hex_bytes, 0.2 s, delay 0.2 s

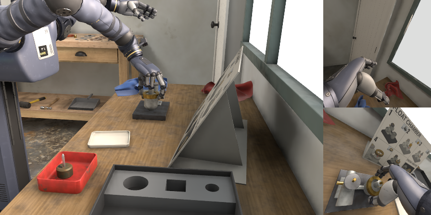R -35 308 1030, 0 100 -1, 86 0 -52, 65, tips 15 6 124, 24 86 125, 6 87 126, -10 40 63, -22 40 56. L -57 50 1360, 83 50 -26, -41 23 -88, 96, tips 15 12 123, 21 -106 124, 4 -106 125, -13 -107 122, -28 -104 102. Base. Camera 396, 0 33 94, 100 -1 0

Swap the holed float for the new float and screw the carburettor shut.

8008008007F88093B951A8008008008008008008008008007FF80880C80A7F6812800800800800800800000800800800800800800800800800800800800800800800800800800
